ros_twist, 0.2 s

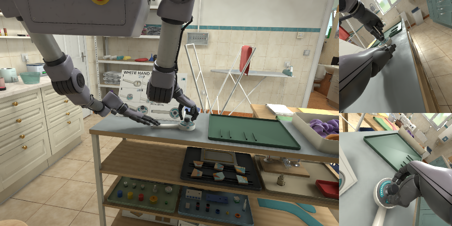R 479 -306 62, -1 0 -100, -3 -100 0, 41, tips 15 19 124, 23 75 126, 5 75 125, -11 41 64, -27 38 58. L 437 -57 -9, -5 -22 -97, -12 97 -21, 30, tips 55 -104 74, 30 -143 97, 5 -153 102, -20 -144 98, -44 -120 88. Base. Camera -590 -206 459, 94 0 -33, 1 -100 3

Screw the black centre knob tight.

right_twist: {linear: {x: 0.000, y: 0.000, z: 0.000}, angular: {x: 0.00, y: -0.01, z: 2.00}}
right_gripper: {position: 0.041}
right_thumb: {thumb_x: 0.000, thumb_y: 0.000, thumb_z: 0.000}
right_index: {index_x: 0.000, index_y: 0.000, index_z: 0.000}
right_middle: {middle_x: 0.000, middle_y: 0.000, middle_z: 0.000}
right_ring: {ring_x: 0.000, ring_y: -0.003, ring_z: 0.005}
right_little: {little_x: 0.000, little_y: 0.000, little_z: 0.000}
left_twist: {linear: {x: 0.000, y: 0.000, z: 0.000}, angular: {x: 0.00, y: 0.00, z: 0.00}}
left_gripper: {position: 0.014}
left_thumb: {thumb_x: 0.000, thumb_y: 0.000, thumb_z: 0.000}
left_index: {index_x: 0.000, index_y: 0.000, index_z: 0.000}
left_middle: {middle_x: 0.000, middle_y: 0.000, middle_z: 0.000}
left_ring: {ring_x: 0.000, ring_y: 0.000, ring_z: 0.000}
left_little: {little_x: 0.000, little_y: 0.000, little_z: 0.000}
cmd_vel: {linear: {x: 0.000, y: 0.000}, angular: {z: 0.00}}
